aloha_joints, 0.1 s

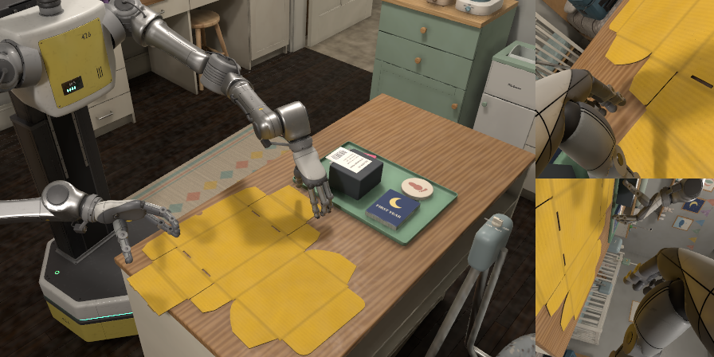R joints 23 61 -36 111 5 -21 -12, 716 -322 975, 90 -22 -36, 28 95 12, 104, tips 9 -10 133, 25 112 135, 7 113 135, -11 113 131. L joints 70 18 -47 45 51 -61 7, 872 109 885, -4 12 -99, -89 44 9, 104, tips 9 10 133, 25 -112 135, 7 -113 135, -11 -113 131. Torso joints 701. Base. Camera 1418 -857 1822, -45 64 -62, 82 57 -1
[1.222, 0.315, -0.818, 0.780, 0.891, -1.066, 0.113, 1.00, 0.009, 0.010, 0.133, 0.025, -0.112, 0.135, 0.007, -0.113, 0.135, -0.011, -0.113, 0.131, 0.396, 1.071, -0.631, 1.941, 0.083, -0.372, -0.209, 1.00, 0.009, -0.010, 0.133, 0.025, 0.112, 0.135, 0.007, 0.113, 0.135, -0.011, 0.113, 0.131, 0.701, 0.000, 0.000, 0.000]

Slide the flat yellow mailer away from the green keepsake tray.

[1.223, 0.315, -0.818, 0.780, 0.892, -1.067, 0.113, 1.00, 0.009, 0.010, 0.133, 0.025, -0.112, 0.135, 0.007, -0.113, 0.135, -0.011, -0.113, 0.131, 0.533, 1.123, -0.702, 1.958, 0.338, -0.578, -0.079, 1.00, 0.009, -0.010, 0.133, 0.025, 0.112, 0.135, 0.007, 0.113, 0.135, -0.011, 0.113, 0.131, 0.701, 0.000, 0.000, 0.000]
